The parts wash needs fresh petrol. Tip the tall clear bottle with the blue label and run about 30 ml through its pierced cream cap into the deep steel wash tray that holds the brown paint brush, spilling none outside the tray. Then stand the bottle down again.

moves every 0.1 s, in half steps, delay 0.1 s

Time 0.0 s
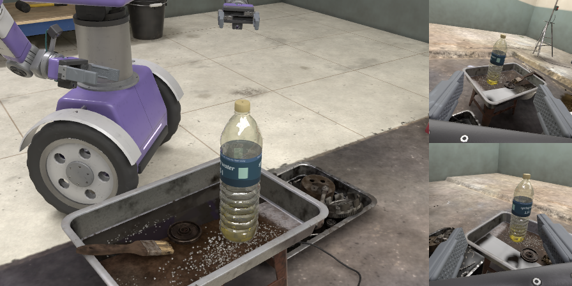C528 R437601515594507467470474408094e380535493 L518589597498507400400496501094e495525692

hold
R509504495501502501500
R523508483506504503500
R544516471510508507500
R562522457515512510500
R573526449518514513500
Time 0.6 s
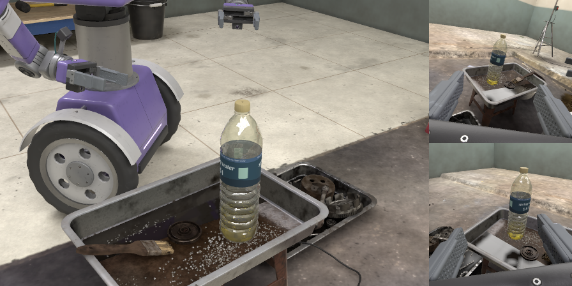C528 R446604509592514463466479408094e385534490 L518589597498507400400496501094e495525692

R577528448520514515500
R579530449520514515500
R580530448518516513500
R579530446518516513500
R577530448520516515500
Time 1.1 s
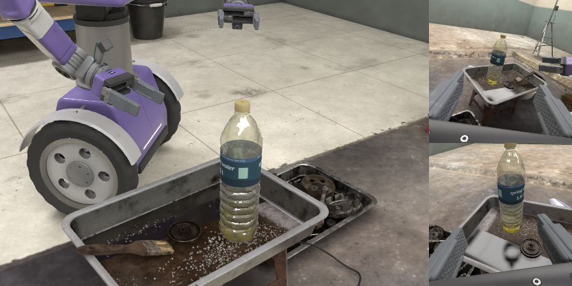C528 R470613493582535454454492412094e399531485 L518589597498507400400496501094e495525692

R576530449521514513500
R575530448518514513500
R570528449517514512500
R567524455514510509500
R552520464508506506500
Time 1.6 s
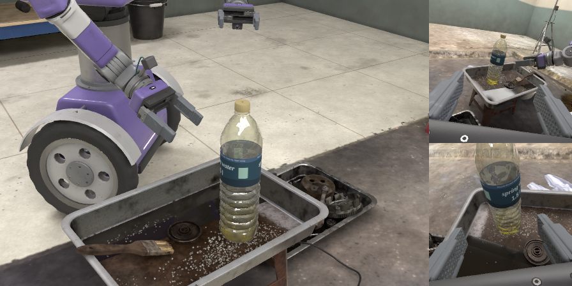C528 R489621481573549452445500417094e414530483 L518589597498507400400496501094e495525692

R534514475
R520508486
R509502495
hold
hold
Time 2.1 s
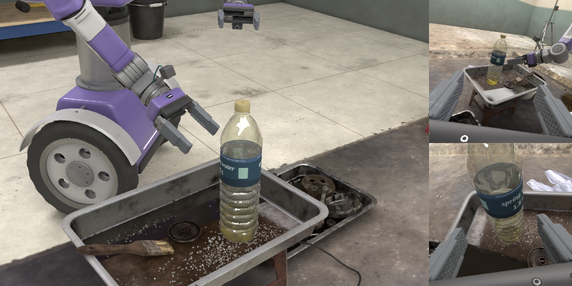C528 R494622477572550452444501417094e417530483 L518589597498507400400496501094e495525692

R500502500
R509510492
R520518483499500501500
R536524471
R549526461
R555526459e546518514
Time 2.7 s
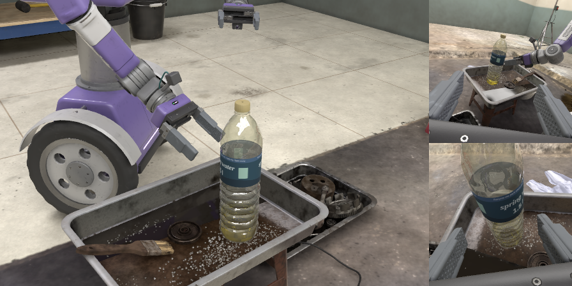C528 R500627472571550451444500417094e423534485 L518589597498507400400496501094e495525692

R557526459
R554524461
R547522468501502501500
R536516477
R522510485500500500495
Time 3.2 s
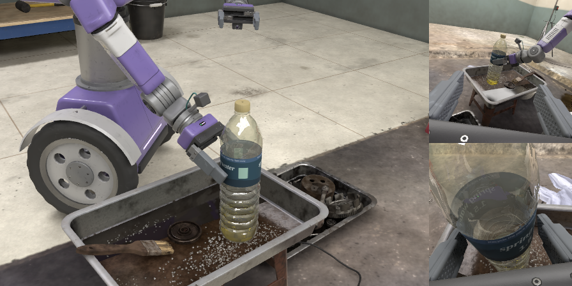C528 R515634461571551451443500418094e434540490 L518589597498507400400496501094e495525692

R510506493
R504502496
hold
R500500500500500500495
hold
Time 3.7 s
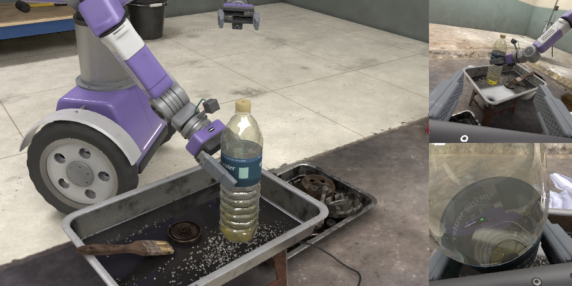C528 R517635460571551451443500418089e435541491 L518589597498507400400496501094e495525692

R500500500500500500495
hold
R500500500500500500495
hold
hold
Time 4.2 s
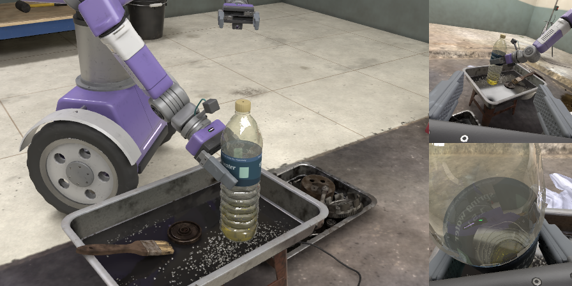C528 R517635460571551451443500418084e435541491 L518589597498507400400496501094e495525692

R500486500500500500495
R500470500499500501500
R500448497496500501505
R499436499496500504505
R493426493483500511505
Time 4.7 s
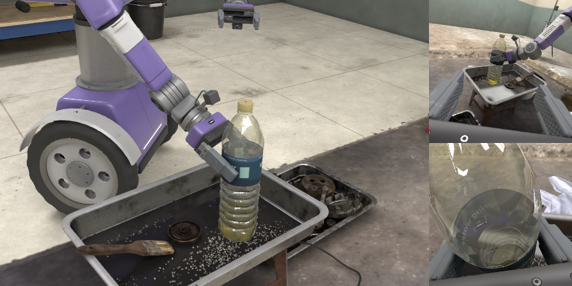C528 R516625460570551450443497418086e434532486 L518589597498507400400496501094e495525692

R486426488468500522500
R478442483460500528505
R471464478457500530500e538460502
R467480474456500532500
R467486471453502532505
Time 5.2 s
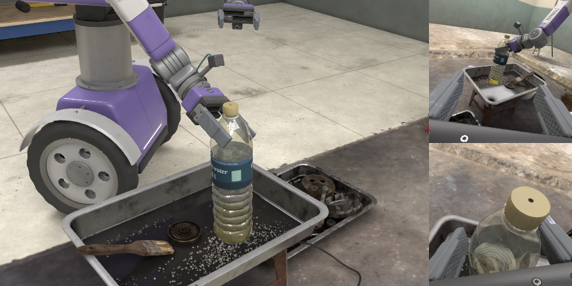C528 R511611456560546435449460424091e442518484 L518589597498507400400496501094e495525692

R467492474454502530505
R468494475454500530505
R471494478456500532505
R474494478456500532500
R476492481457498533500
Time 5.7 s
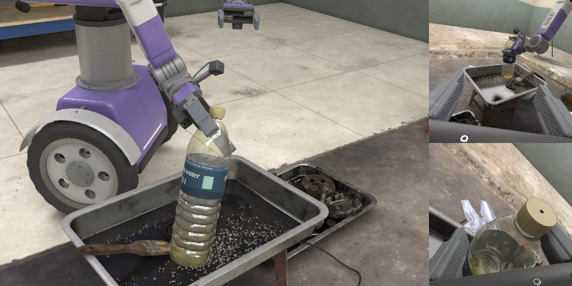C528 R502609449548530417467419451088e448523488 L518589597498507400400496501094e495525692

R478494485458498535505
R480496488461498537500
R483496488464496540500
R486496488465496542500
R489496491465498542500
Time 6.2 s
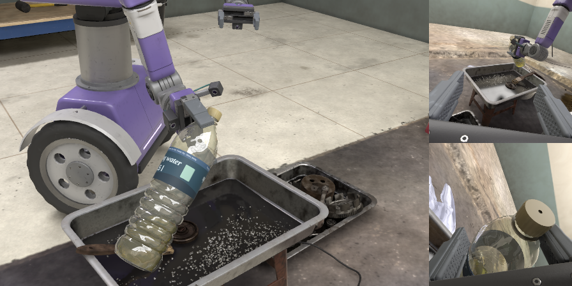C528 R496608445543514411501401485087e454528493 L518589597498507400400496501094e495525692

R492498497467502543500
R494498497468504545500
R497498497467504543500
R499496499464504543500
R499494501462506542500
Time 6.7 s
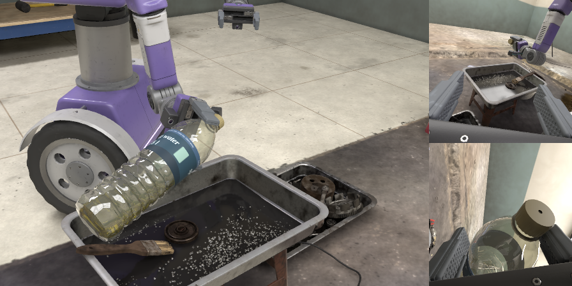C528 R494608444538501407541410515087e460534499 L518589597498507400400496501094e495525692

R499494501464506537500
R500494500467504532500
R500496500470504526500
R500496500478502518500
R499496501486502511500
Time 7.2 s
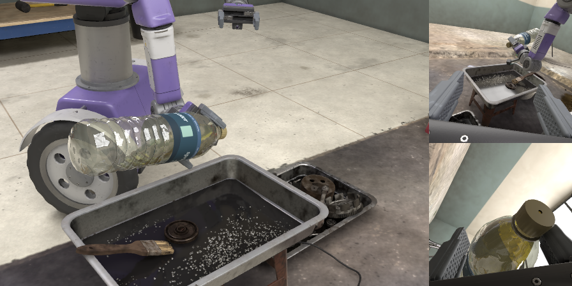C528 R494607444536482408567436538087e461544506 L518589597498507400400496501094e495525692

R501496501491500505500
hold
R500500500
hold
hold
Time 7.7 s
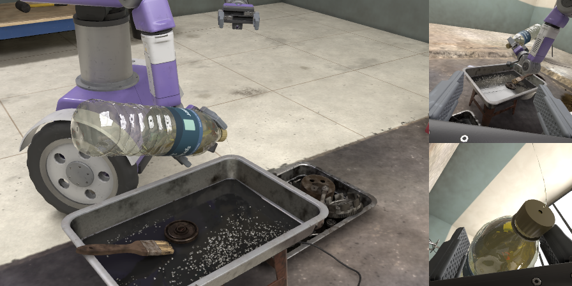C528 R494607444536480409568439540087e460545507 L518589597498507400400496501094e495525692

hold
hold
hold
hold
hold
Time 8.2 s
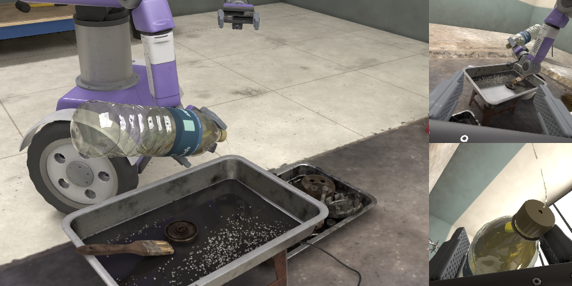C528 R494607444536480409568439540087e460545507 L518589597498507400400496501094e495525692

hold
hold
hold
hold
hold
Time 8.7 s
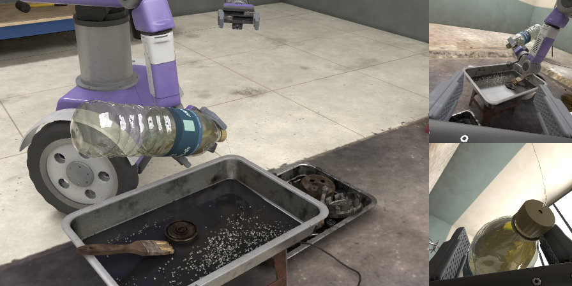C528 R494607444536480409568439540087e460545507 L518589597498507400400496501094e495525692

hold
R500498500
hold
hold
hold
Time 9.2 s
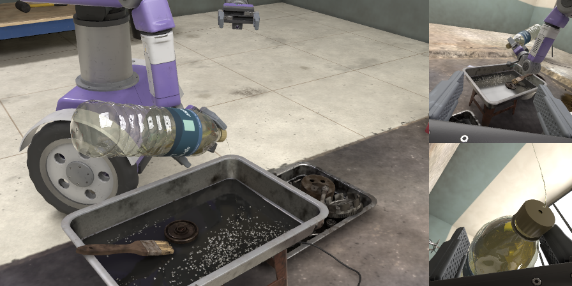C528 R494607444536480409568439540087e460545507 L518589597498507400400496501094e495525692

hold
hold
hold
hold
hold
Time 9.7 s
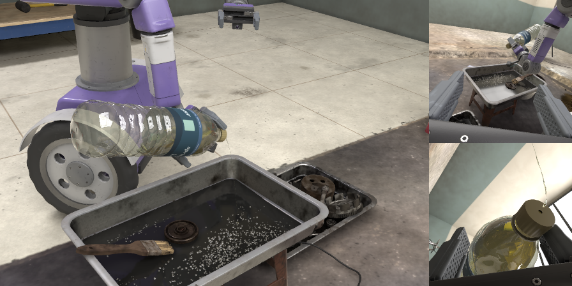C528 R494607444536480409568439540087e460545507 L518589597498507400400496501094e495525692

hold
hold
hold
hold
hold
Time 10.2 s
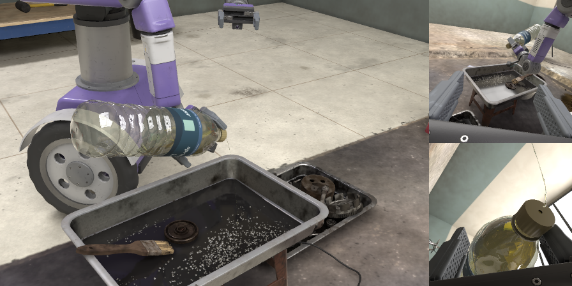C528 R494607444536480409568439540087e460545507 L518589597498507400400496501094e495525692

hold
hold
hold
hold
hold
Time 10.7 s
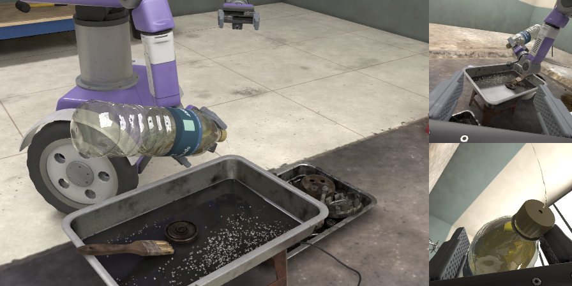C528 R494607444536480409568439540087e460545507 L518589597498507400400496501094e495525692

hold
hold
hold
hold
hold
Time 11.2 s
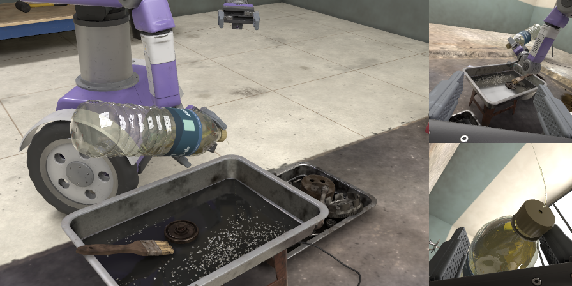C528 R494607444536480409568439540087e460545507 L518589597498507400400496501094e495525692

hold
hold
hold
hold
hold
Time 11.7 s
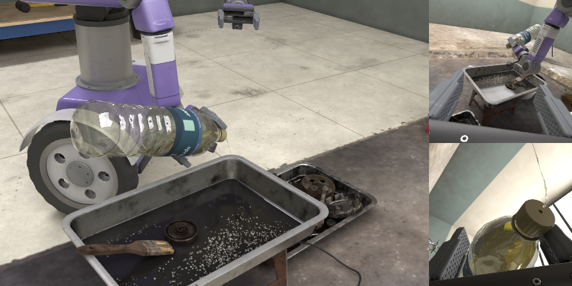C528 R494607444536480409568439540087e460545507 L518589597498507400400496501094e495525692

hold
hold
hold
hold
hold
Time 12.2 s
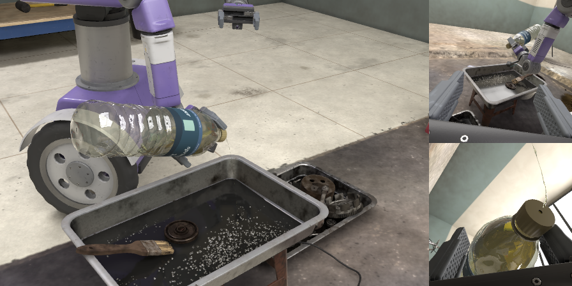C528 R494607444536480409568439540087e460545507 L518589597498507400400496501094e495525692

hold
hold
hold
hold
hold
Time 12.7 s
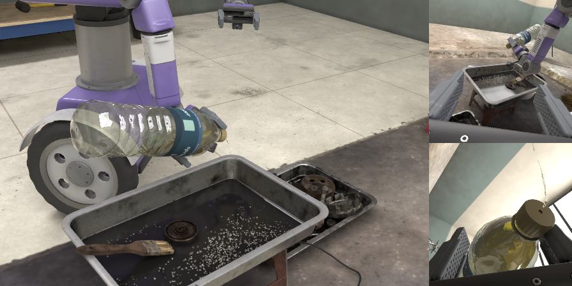C528 R494607444536480409568439540087e460545507 L518589597498507400400496501094e495525692

hold
hold
hold
hold
hold
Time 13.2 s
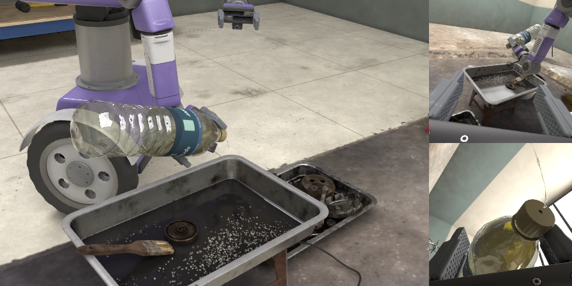C528 R494607444536480409568439540087e460545507 L518589597498507400400496501094e495525692

hold
hold
hold
hold
hold
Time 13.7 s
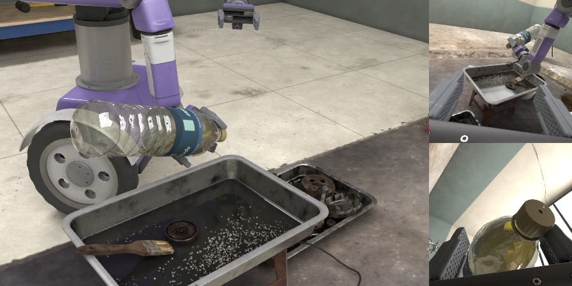C528 R494607444536480409568439540087e460545507 L518589597498507400400496501094e495525692

hold
hold
hold
hold
hold
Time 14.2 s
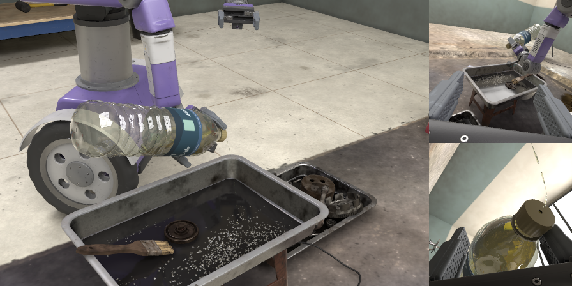C528 R494607444536480409568439540087e460545507 L518589597498507400400496501094e495525692

hold
hold
hold
hold
hold
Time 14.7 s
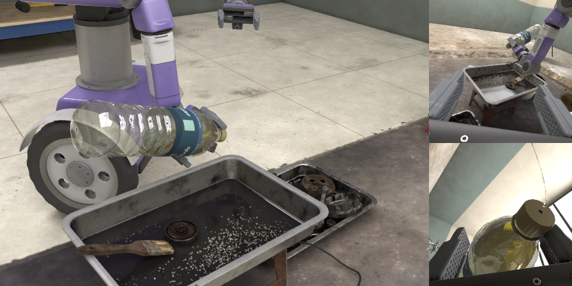C528 R494607444536480409568439540087e460545507 L518589597498507400400496501094e495525692

hold
hold
hold
hold
hold
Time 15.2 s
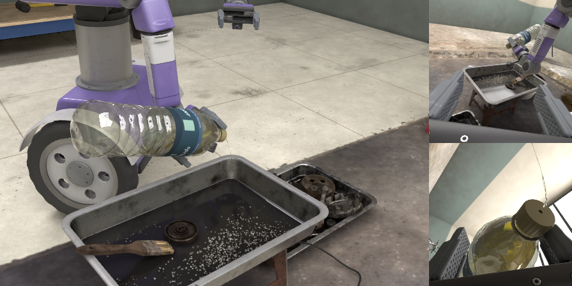C528 R494607444536480409568439540087e460545507 L518589597498507400400496501094e495525692

hold
hold
hold
hold
hold
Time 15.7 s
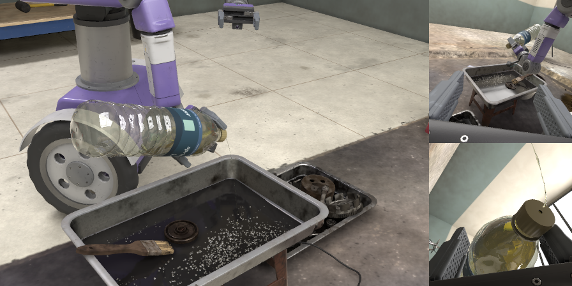C528 R494607444536480409568439540087e460545507 L518589597498507400400496501094e495525692

hold
hold
hold
hold
hold
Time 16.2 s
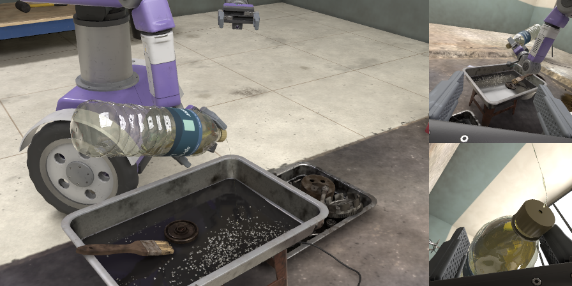C528 R494607444536480409568439540087e460545507 L518589597498507400400496501094e495525692

hold
hold
hold
hold
hold
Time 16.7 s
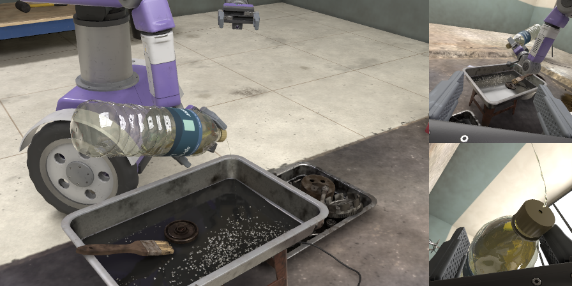C528 R494607444536480409568439540087e460545507 L518589597498507400400496501094e495525692

hold
hold
hold
hold
hold
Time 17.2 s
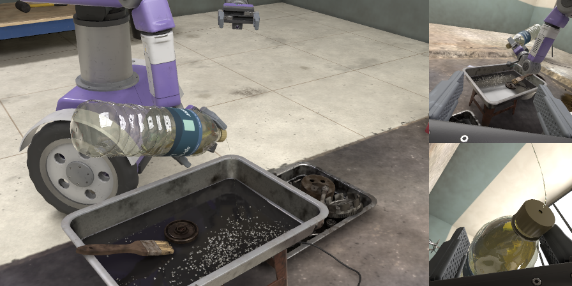C528 R494607444536480409568439540087e460545507 L518589597498507400400496501094e495525692

hold
hold
hold
hold
hold
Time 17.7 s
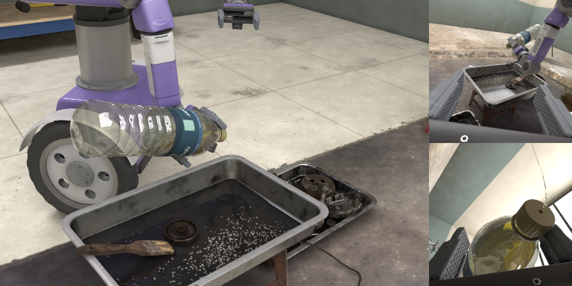C528 R494607444536480409568439540087e460545507 L518589597498507400400496501094e495525692

hold
hold
hold
hold
hold
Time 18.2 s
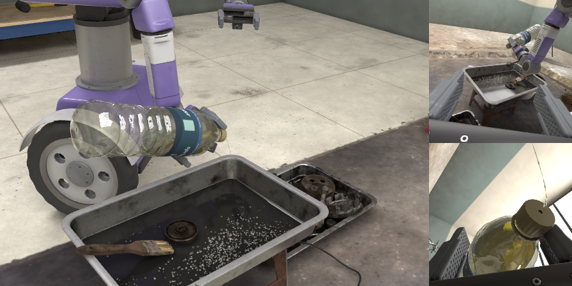C528 R494607444536480409568439540087e460545507 L518589597498507400400496501094e495525692

hold
hold
hold
hold
hold
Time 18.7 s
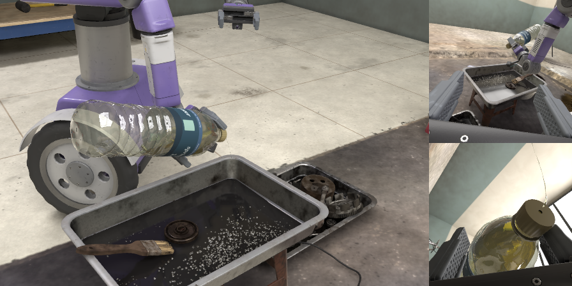C528 R494607444536480409568439540087e460545507 L518589597498507400400496501094e495525692

hold
hold
hold
hold
hold
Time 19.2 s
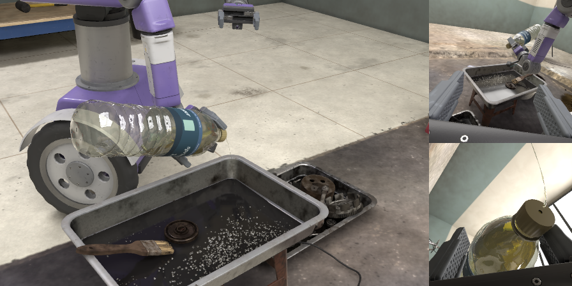C528 R494607444536480409568439540087e460545507 L518589597498507400400496501094e495525692

hold
hold
hold
hold
hold
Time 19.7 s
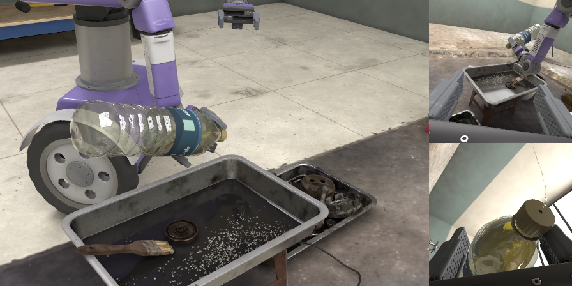C528 R494607444536480409568439540087e460545507 L518589597498507400400496501094e495525692

hold
hold
hold
hold
hold
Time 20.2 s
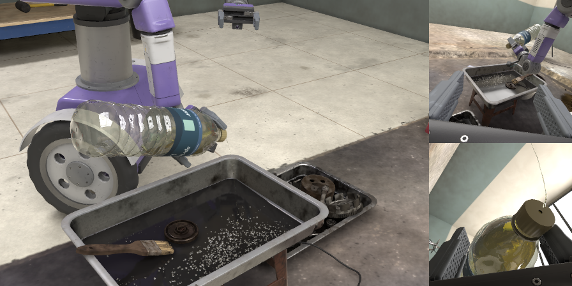C528 R494607444536480409568439540087e460545507 L518589597498507400400496501094e495525692

hold
hold
hold
hold
hold
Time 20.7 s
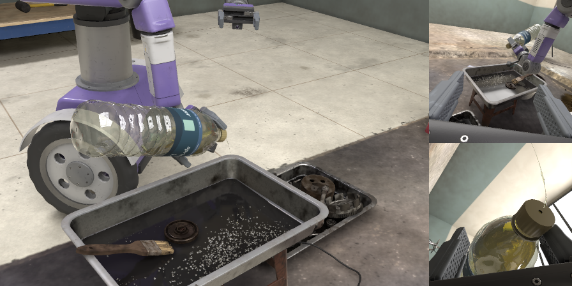C528 R494607444536480409568439540087e460545507 L518589597498507400400496501094e495525692

hold
hold
hold
hold
hold
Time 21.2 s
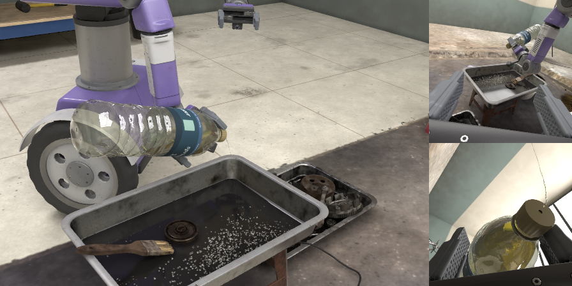C528 R494607444536480409568439540087e460545507 L518589597498507400400496501094e495525692

R500498500503500497500
R501500501507500493500
R506500503513500488500
R508500506517500483500
R513498510519500479500
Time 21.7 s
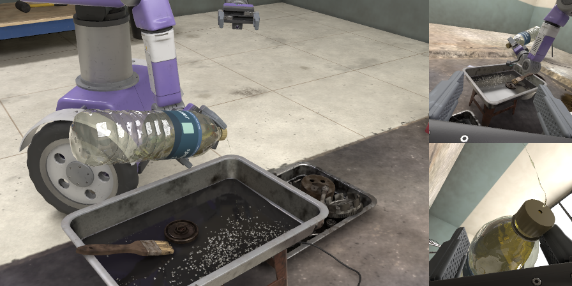C528 R495607444535485407564431535087e461542505 L518589597498507400400496501094e495525692

R517498514522500476500
R521500519523500478500
R524498519522500479500
R525498520520500478500
R528498523520500478500
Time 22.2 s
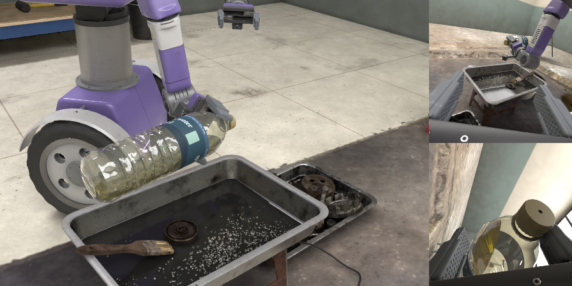C528 R501607450532500405544411515087e464534503 L518589597498507400400496501094e495525692

R531498526520500478500
R531498526519500479500
R531498526519500482500
R532498527520498481500
R533498526519500479500
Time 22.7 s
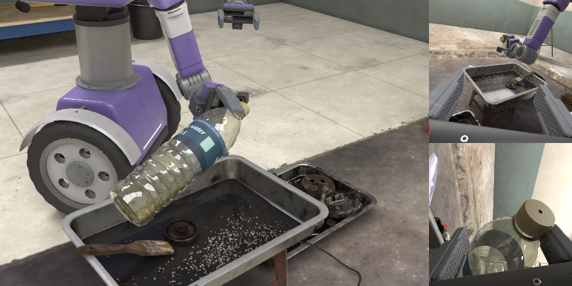C528 R510607457534514407522403493087e465529501 L518589597498507400400496501094e495525692

R533500526519500479500
R532498527519500479500
R529496525520500481500
R529498522520500481500
R528500520520498478500
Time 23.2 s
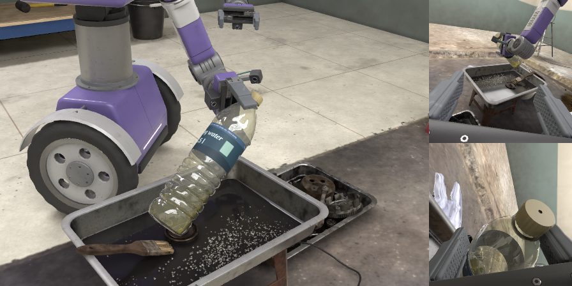C528 R518607464537525411502404474087e465525500 L518589597498507400400496501094e495525692

R524498519520498478500
R521496516519500479500
R518498513520500481505
R514500509520500481500
R507500504520500478500
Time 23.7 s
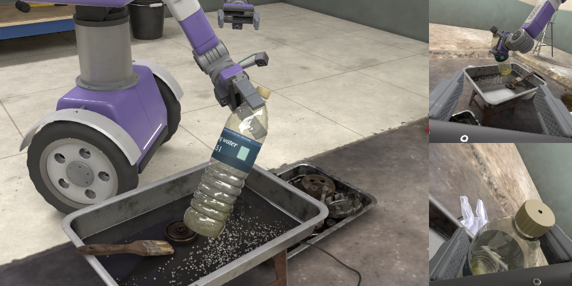C528 R524607468545535418481414453087e462523496 L518589597498507400400496501094e495525692

R503500500520500478500
R499498496522500479500
R495500491522500479500
R488500484520500481500
R483500483517500481500
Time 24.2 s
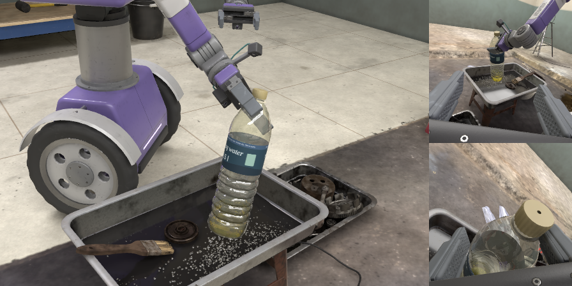C528 R524607467554542427463433435087e453521490 L518589597498507400400496501094e495525692

R481500483516500482505
R482500481514500486500
R485500484510500490505
R490500490506500494500
R494498494503500497500
